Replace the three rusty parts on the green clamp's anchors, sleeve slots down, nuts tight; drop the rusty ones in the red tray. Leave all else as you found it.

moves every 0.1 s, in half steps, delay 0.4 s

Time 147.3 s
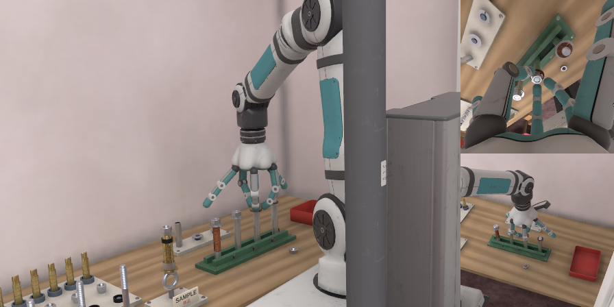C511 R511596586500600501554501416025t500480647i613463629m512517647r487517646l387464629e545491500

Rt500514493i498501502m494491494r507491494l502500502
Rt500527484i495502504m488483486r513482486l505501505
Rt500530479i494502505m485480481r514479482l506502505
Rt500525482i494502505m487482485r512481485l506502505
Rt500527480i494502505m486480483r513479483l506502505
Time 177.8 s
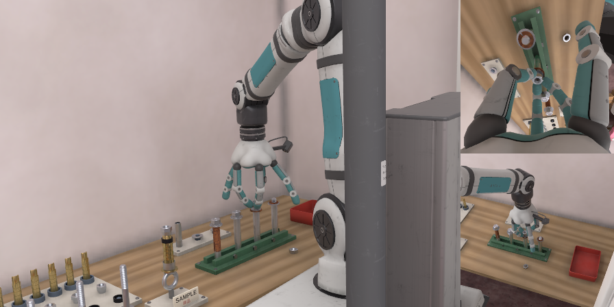C511 R510595586500600500460500409014t500485646i590470645m509513647r491512646l411471645e545491500

R502498499500582500500m501501500r500501500
R502498499500602500500t500500499r499500499
R502500499500606500500t500498499m502502499r498501499
R502500499500608500500t500496499m502503499r497502499
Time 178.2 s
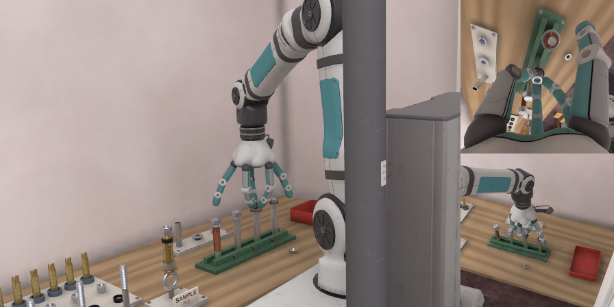C511 R510595586500600500518500402016t500484647i590470645m509513647r490512647l411471645e545491500

R501498502500608500500t500497500m502503500r497502499
R501498502500606500500i504499498r498502500l496499498
R502500499500606500500i513496492r500501501l487496492
R502500499500608500500i516495490m501500500l484495490
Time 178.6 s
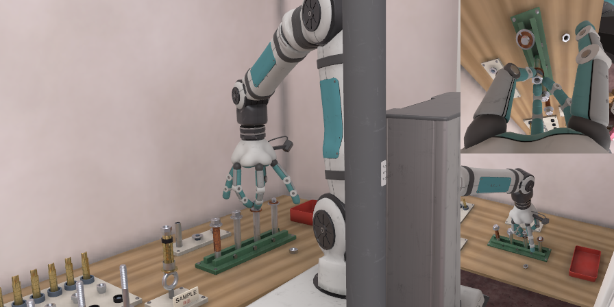C511 R511595586500600500450500413020t500482646i590470645m510515647r490515646l411471645e545490500

R500498500501608502500i515495489l485495490
R500498500501606502500i511496491l489496492
R502498499500606500500i507498494l491497493
R502500499498606501500i505499496
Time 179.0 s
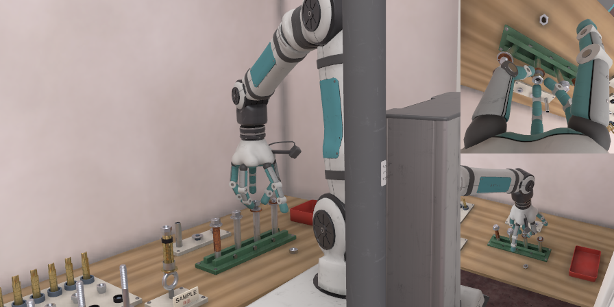C511 R511595586500600500406500466026t500479646i592470644m512517647r487517646l409471645e545491500

R502500499498608501500t500499500i503499498
R503498500500608500500
R501498502500606500500l499500499
R500498500501606502500
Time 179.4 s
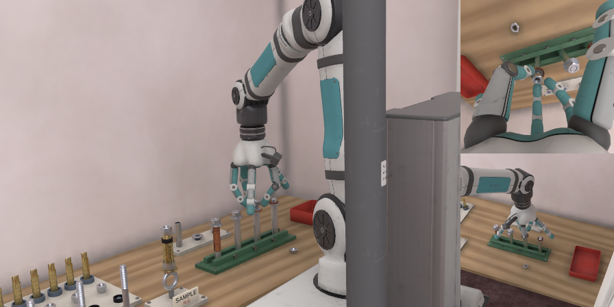C511 R511595586500600501415500553026t500479646i610464632m513517647r488517647l391464632e545490499

R502500499500606500500
R502500499500606500500
R502500499500608500500
R502498499501608502500
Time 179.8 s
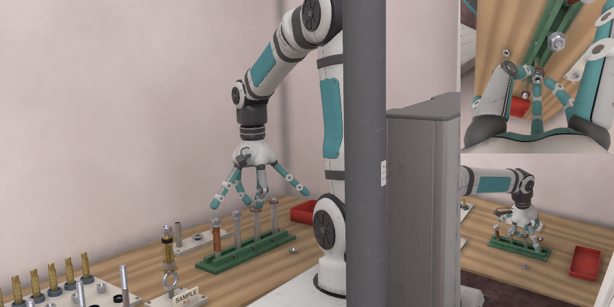C511 R511595586500600500479500598026t500478646i613463629m513517647r488517647l388463630e545491500

R502498499501606502500
R502498499500606500500
R501500502498606501500
R501500502501608502500
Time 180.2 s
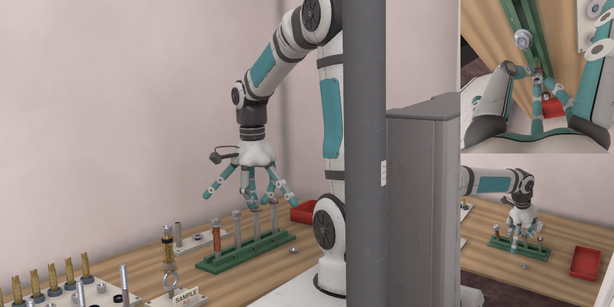C511 R511595586500600500556500583026t500478646i613463629m513517647r488517647l387463629e545491500

R502498499500608500500
R500498497500606500500
R500500500500606500500t500503500m498497500r502497500
R502498499500606500500t500504500m497496500r503496500
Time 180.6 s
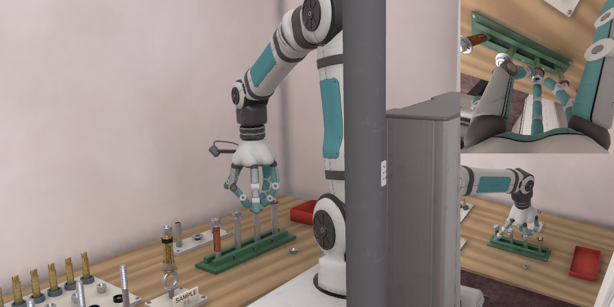C511 R511595586500600500596500528026t500478646i613463629m513517647r488517647l387463629e545491500

R502498499500582500500m497496500r503496500
R502498499501540502500t500504501m497496500r503495500
Rt500504501m497496500r500499500
R501500502500502500500t500503500m499499499
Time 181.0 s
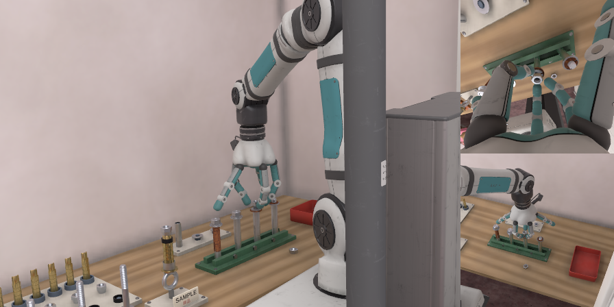C511 R510595586500600500581500442025t500479646i613463629m512517647r488516647l387463629e545491500

Rt500504497m497496497r504495497l502500501
Rt500508494i496501503m494493495r507490494l505502505
R502500499500474500500i494502505l506502505
R500498500500432500500t500508496i494502505m494493496l506502505
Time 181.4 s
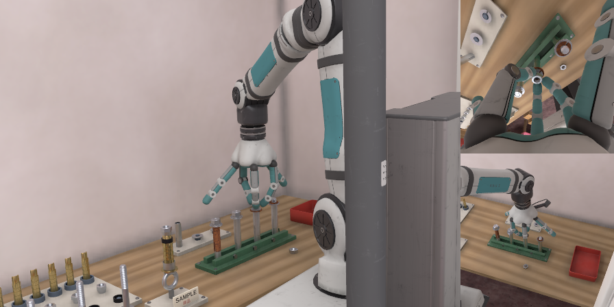C511 R511594586500600501554501416017t500483648i613463629m510513648r490514648l387463629e545490499

R500498500500404500500t500509496i494502505m495493496l506502505
R500498500500394500500t500511494i494502505m495492495r507490494l506502505
R500498500500392500500t500513493i494502505m494490494r508488493l506502504
R500498500500392500500i494502504l506502504
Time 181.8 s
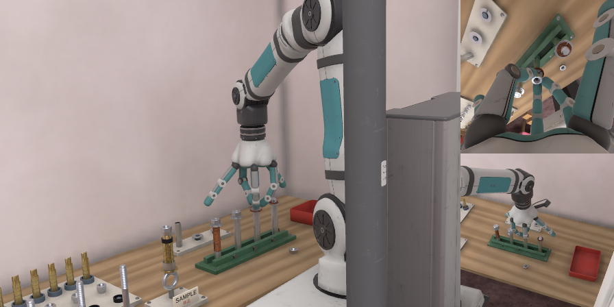C511 R511595586500600500560500420015t500484646i609464632m509512646r491513647l391465632e545491500

R502498499500394500500t500512493i494502504l506502504
R500498497500394500500l507502504
R500498497500392500500i495502503
R502498499500392500500
